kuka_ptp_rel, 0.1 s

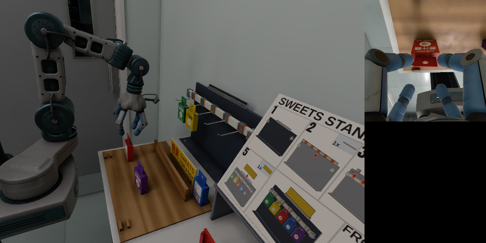R joints -60 61 -4 122 -1 71 138, 386 142 993, -17 1 -98, -74 -66 12, 62, tips 0 -40 158, 40 0 158, 0 41 158, -41 0 158. Torso joints 580. Base. Camera 223 -620 1400, 43 79 -43, 89 -45 7

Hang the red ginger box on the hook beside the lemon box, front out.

PTP_REL {A1 -0.01, A2 0.10, A3 0.76, A4 1.16, A5 0.15, A6 -1.91, A7 -0.24}
GRIP(61.4)
